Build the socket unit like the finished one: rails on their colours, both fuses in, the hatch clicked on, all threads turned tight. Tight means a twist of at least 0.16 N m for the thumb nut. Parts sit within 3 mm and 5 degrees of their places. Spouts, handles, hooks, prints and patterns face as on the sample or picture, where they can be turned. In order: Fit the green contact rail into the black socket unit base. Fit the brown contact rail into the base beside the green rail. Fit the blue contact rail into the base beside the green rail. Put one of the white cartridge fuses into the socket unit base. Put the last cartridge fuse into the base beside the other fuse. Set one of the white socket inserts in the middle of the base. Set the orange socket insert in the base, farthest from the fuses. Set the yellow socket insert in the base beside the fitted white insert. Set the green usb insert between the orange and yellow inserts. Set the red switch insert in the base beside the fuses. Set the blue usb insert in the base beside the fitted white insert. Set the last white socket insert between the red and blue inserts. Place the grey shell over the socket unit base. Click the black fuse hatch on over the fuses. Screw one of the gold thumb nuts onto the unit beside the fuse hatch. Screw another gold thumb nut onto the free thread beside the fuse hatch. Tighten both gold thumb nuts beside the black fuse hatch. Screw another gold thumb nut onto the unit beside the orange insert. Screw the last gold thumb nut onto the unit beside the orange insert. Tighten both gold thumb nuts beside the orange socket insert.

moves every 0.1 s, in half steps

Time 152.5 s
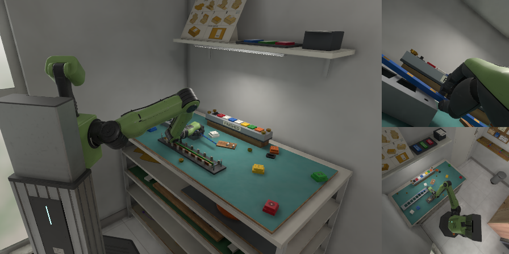C523 R516652578555570547555428542000t515541623i524556625m505555625r490540559e497579505

R500498500
R500496500
R500496500r500501498
R500496500
R500496500
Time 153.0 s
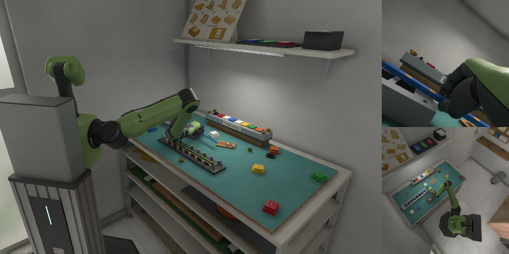C523 R517651578555570547555428542000t515540623i524556625m507555625r490542556e497578504

hold
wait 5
R500498500
R500492500e500492502
R498486500e498486502
R498480500e498480502
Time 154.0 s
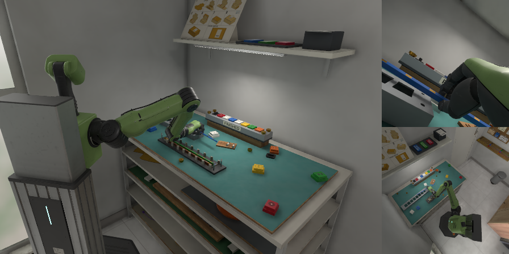C523 R517649578555570547555428542000t515540623i524556625m507555625r490542556e497577504

R500474500e500474500
R500466500e500466502
R500460500e500460500
R498454500e501458496
R498448500e502458489
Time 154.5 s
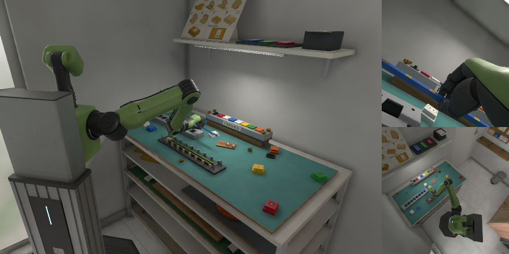C523 R517640578554570547555428543000t515540623i524556625m507555625r490542556e497567503

R500452498e502458491
R500456498e500458498
R500456500e500456502
R498454502e500456500
R498456500e500458500
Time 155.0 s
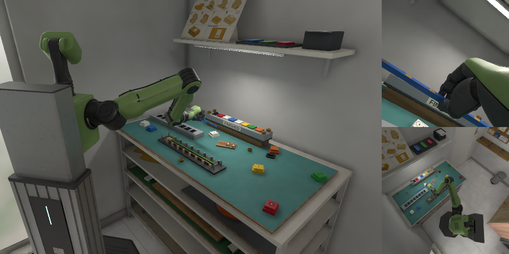C523 R517627578554570547555428543000t515540623i524556625m507555625r490542556e497555502

R500456500e500458500
R500456500e500458500
R500460500e499458504
R498458500e498458502
R498456500t504521491m499488493r500501500e500458498
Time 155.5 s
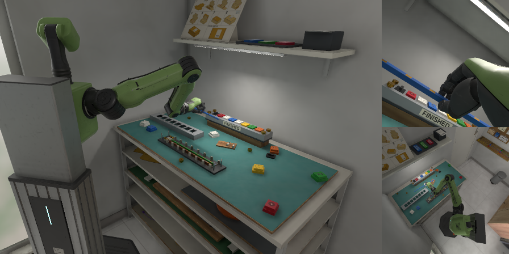C523 R516615578554569547555428542000t515540623i524556625m507555625r490542556e497544502

R500458500e500460500
R500460500e498460502
R500456500e500458500
R498458500e500458502
R498456500e500458500
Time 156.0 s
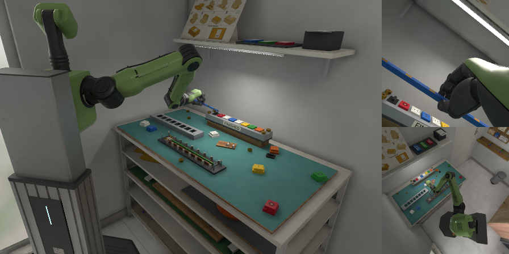C523 R516603578554570547555428542000t516540623i524556625m508555625r490543556e497532502

R500458500e500458500
R500456500e500458500
R500456500e500456500
R498454500e500456500
R498458500e498458502
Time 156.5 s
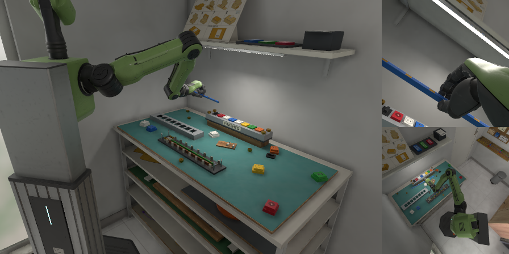C523 R517591578554570547555428543000t516540623i524556625m508555625r490543556e498520502

R500458500e500458502
R500458500e500458502
R500456500e500456500
R498454500e500456498
R498456500e500458500
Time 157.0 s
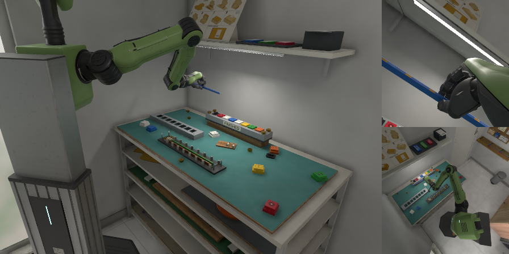C523 R517579578554570547555428543000t516540623i524556625m508555625r490543556e497508502

R500458500e500460502
R500458500e500458500
R500456500e500458500
R498456500e500456500
R498456500e500458502
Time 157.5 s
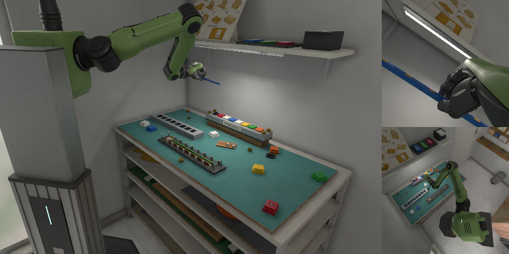C523 R517568578554570547555428543000t516540623i524556625m508555625r490543556e497496502

R498460500e499458504
R500466500e498460511
R500474500e496466513
R500480500e497476507
R500486500e500486500
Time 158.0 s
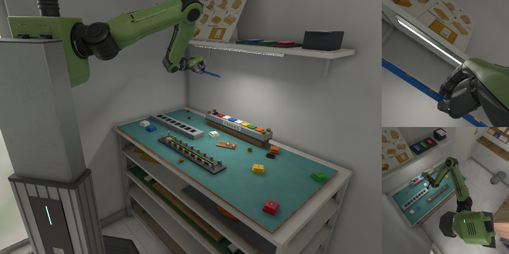C523 R516559578555570547555428542000t516540623i524556625m508555625r490543556e497486504

R500492500
hold
hold
hold
R517486495504506497500
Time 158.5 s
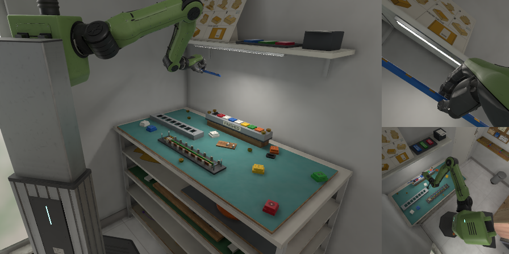C523 R517559578555570547555428542000t516540623i524556625m508555625r490543556e497486504

R540472487506512497500
R565470476504516497500
R581476467502520498500
R590486459502522498500
R588496457500524500500
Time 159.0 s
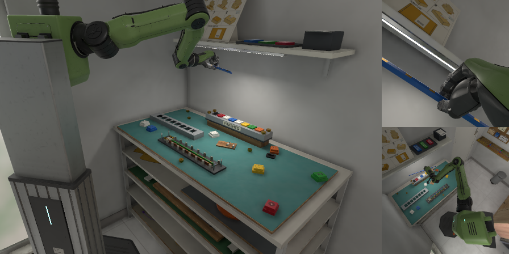C523 R535553571563567539559426531000t516540623i524556625m508555625r490543556e503494487

R583508454498524502500
R580518449495522505500
R573534446491520508500t503520492
R568550447492518510500
R556564451490516512500
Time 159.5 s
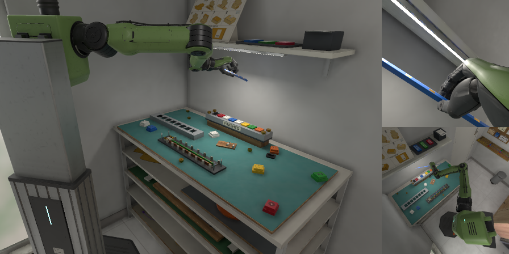C523 R556561556565573522569431522000t516540624i524556625m508555624r490543556e506516470

R541574460488512514500
R527584469487508519500
R516590475489504518500
R503596485489500520500
R491596496489498520500
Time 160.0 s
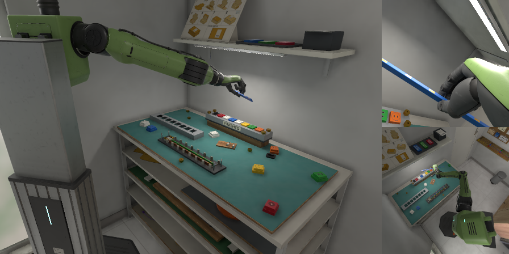C523 R563585547553585509581447524000t516540624i524556625m508555624r490543556e501542465

R479596506493496520500
R472592513493492520500
R466588523495490517500
R458586528495490517500
R453580533497488517500
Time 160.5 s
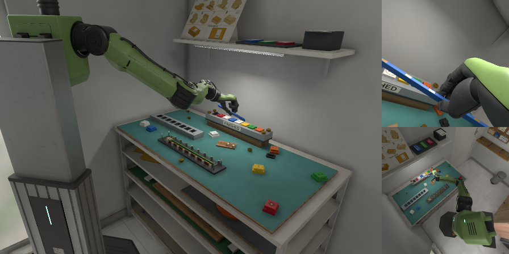C523 R554611552536593507587464533000t516540624i524556625m508555624r490543556e491563470

R448576538497488517500
R443572543497488515500
R439568546499486514500
R438562548501486514500
R436558550500486512500
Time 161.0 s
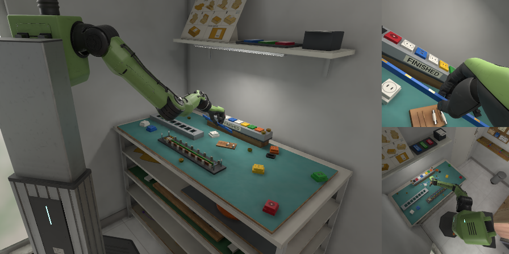C523 R538631564521597508587478545000t516540624i524556625m508555624r490543556e480578480

R432556553500486512500
R430552553500486512500
R430546553500486512500
R432542551502486510500
R446536540501490508500
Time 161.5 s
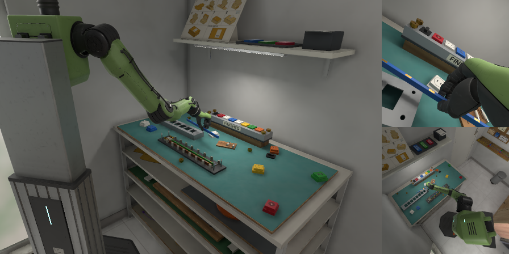C523 R519644578509599510582487556000t516540624i524556625m508555624r490543556e468586491

R462528527501494506500
R480516514501498504500
R493506505
hold
R498498500500500500500
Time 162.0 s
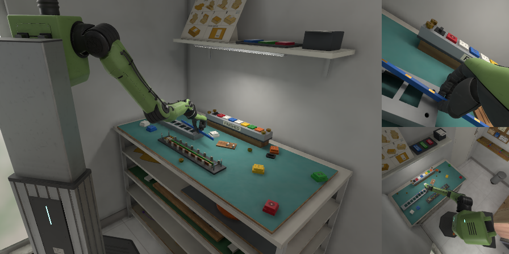C523 R514648582505599511581489558000t516540624i524556625m508555624r490543556e465587495

hold
hold
R500500498498504502500
R500502498499506504500
R500502498499508504500
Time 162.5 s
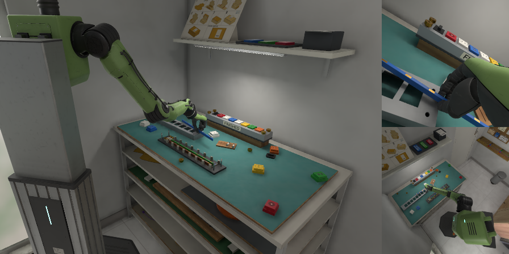C523 R514649582503599510582491556000t516540624i524556625m508555624r490543556e464587496

R498500498499508504500
R498498500499508504500
R498500500499508504500
R498502498497508505500
R498502498497506505500
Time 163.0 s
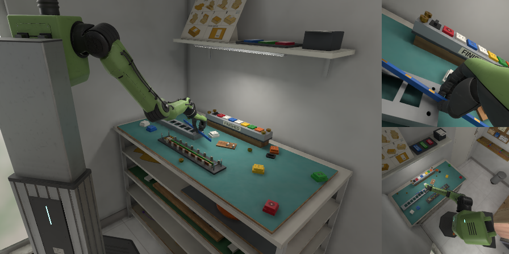C523 R514649581500600508587496550000t516540624i524556625m508555624r490543556e464587497

R500500498499506504500
R500500498499508504500
R498500498497508505500
R498500498497506505500
R498506500498504502500
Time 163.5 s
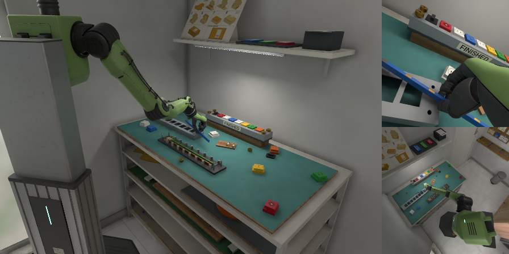C523 R513649581496600506590501544000t516540624i524556625m508555624r490543556e464586499

R500514500
hold
R500502500500500500500
hold
hold
Rt502511496i499494498m498494497
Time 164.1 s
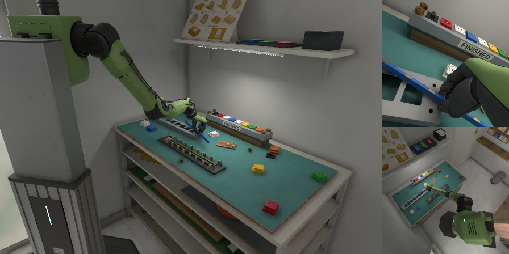C523 R513651581496600506590501544000t516540624i524555625m508555624r490543556e464586500

Rt500501500i500499500m500499500
Rt500499500i500502500m500501500
Rt500498500i500503500m501503500
Rt500497500i500504500m501504500
Rt500494500i500505500m500505500r500499502
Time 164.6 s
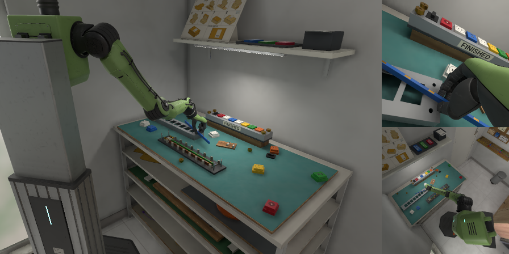C523 R513651581496600506590501544007t516537624i524559625m508559625r490543556e464586500

Rt499493500i500506500m499504500r500499505
Rt499493500i499506500r500499505
Rt499495500m499501500r500499506
Rt499496501i499503501r500499505
Rt500501500m499499500r500499504
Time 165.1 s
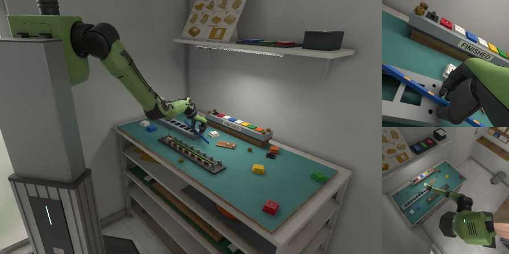C523 R513651581496600506590501544019t515530624i523565625m507562625r490541564e464586500

Rt501510498i500497500m499496499r500499501
Rt502519495i500492498m499492497r500500497
Rt502520493i499490497m499491496r500500497
Rt499492502i501500500m500504501r500500502
Rt498487503i501503501m500506502
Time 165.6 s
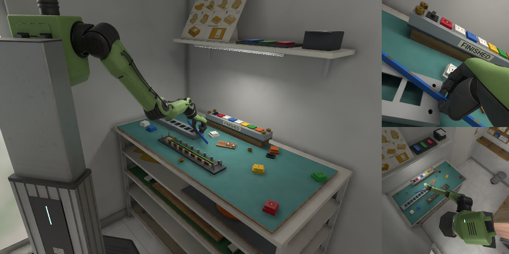C523 R513651581496600506590501544007t516538622i523560624m506559624r490540564e464586500

Rt498486504i501504502m501507503
Rt499494502m500503501
Rt500497501m500499500
Rm500499499
hold
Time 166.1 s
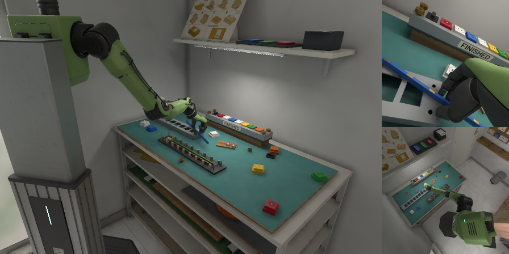C523 R513650581496600506590501544018t515530625i524563626m506562625r490540566e464586500

Rt500499500
R498502502
R496500513498500502500
R496498521497502505500t500500499
R496498525497502505500t500501500
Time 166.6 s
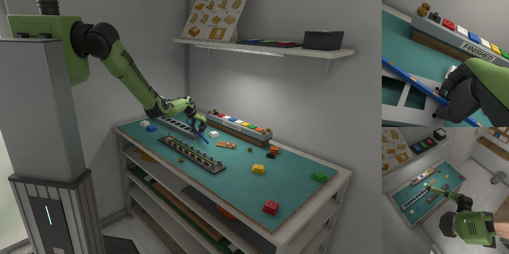C523 R512650584494600505590504543019t515530624i524563626m506563625r490540566e463585504

R494496525497502505500t500502500
R494494523497500505500i500499499
R495494517
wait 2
R500500500
hold
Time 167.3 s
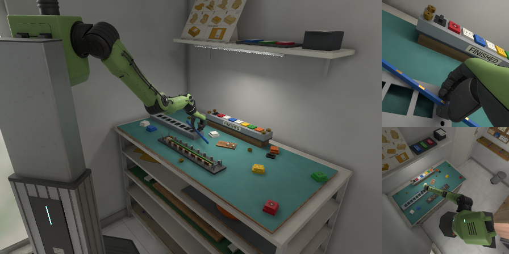C523 R511650588491600503590507543016t515531625i524562625m506563625r490540566e463583510

Rt500506499i500496500m500496500
hold
Rt500505500i500496500m500496500
Rt500503500i500496500m500495500
Rt500503500i500496500
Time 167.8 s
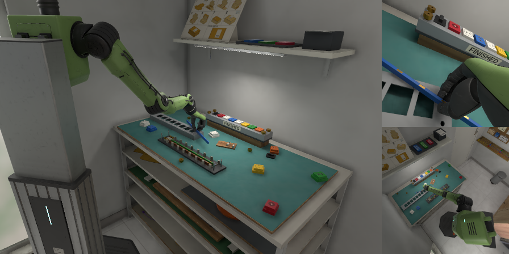C523 R511649588491600503590507543005t515537624i524557625m506557625r490540566e463583510

Rt500504500i500496500m500495500
Rt500499500i500501500m500495500
Rt501504498i499499499m500499499r500500499
Rt501509497i499497499m500498498r500500497
Rt501510497i499496499
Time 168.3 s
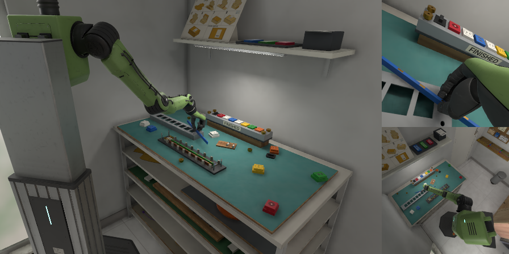C523 R511650588491600503590507543003t515538624i524556625m507555625r490541564e463583510

Rr500500497
Ri499495498m499496498r500500497
Rt500507498
Rr500500497
hold
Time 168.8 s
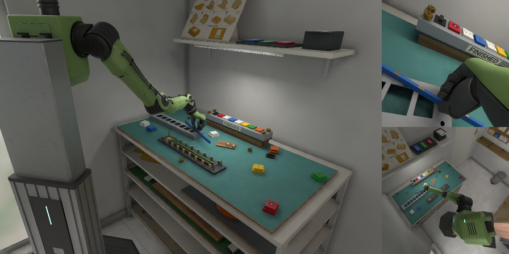C523 R511650588491600503590507543002t514538624i523555625m506555625r490541560e463583510

R500492500i500497499r500501497
R500478500500502500500
R500474500500502498500
R500484500t501508498r500501498
hold
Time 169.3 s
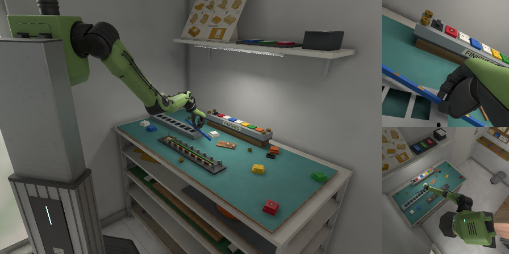C523 R511645588492600503590506542002t514538624i524556625m506555625r490542557e463583509

R498500500
hold
R498494500
R500478500
R500466500500502498500
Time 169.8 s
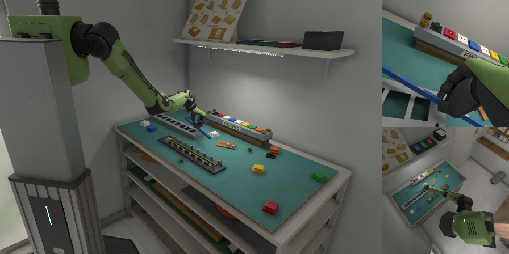C523 R511642588492600503591506542002t515538624i524556625m506555625r490542556e464583508

R498466500
R498474500498500498500
R500486500
hold
hold
B500500501
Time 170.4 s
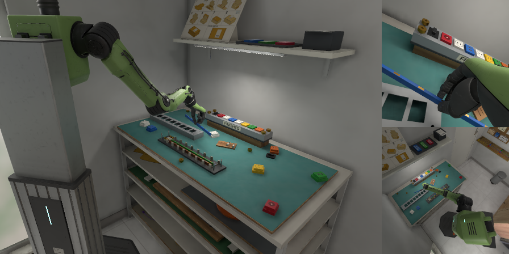C523 R511638588493600502591505542002t515538624i524556625m506555625r490542556e464583508

B497500507
B490500519
R498498500 B481499537
B474499555
R495496497 B468498569
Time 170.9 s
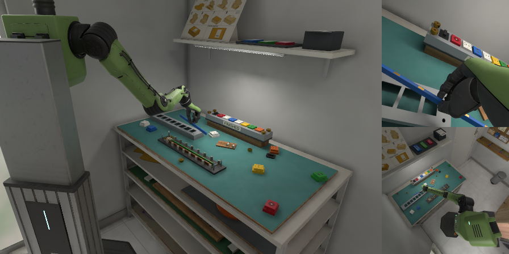C523 R501638591493600502588506548002t515539624i524556625m506555625r490542556e460583507

R496498499 B464497579
B461496585
B461495584
B461495581
B464495573
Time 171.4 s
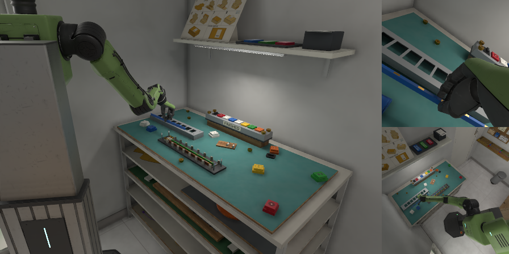C523 R461638600493600500571506570002t515539624i524556625m506555625r490542556e445583508

B468496562
B474496549
R502502502500500500500 B482497534
Rt502508497i499496498r500501500 B490497518
B497497501
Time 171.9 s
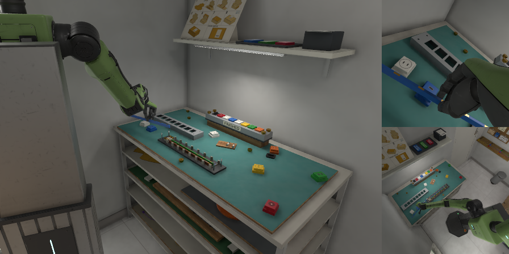C523 R437638599493600499558505581002t515539624i524556625m506555625r490543556e436583507

R500502502 B500497489
B500497479
B500497470
R502498498 B500497460
R504500497 B500497451
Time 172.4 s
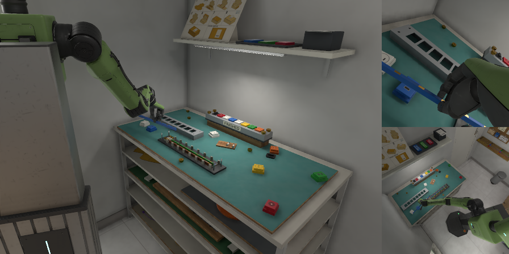C523 R452638594493600499565505575002t515539624i524556625m506555625r490543556e443583501

B500497443
B500497436
B499497432
R500498500500502500500 B499497427
B499497423
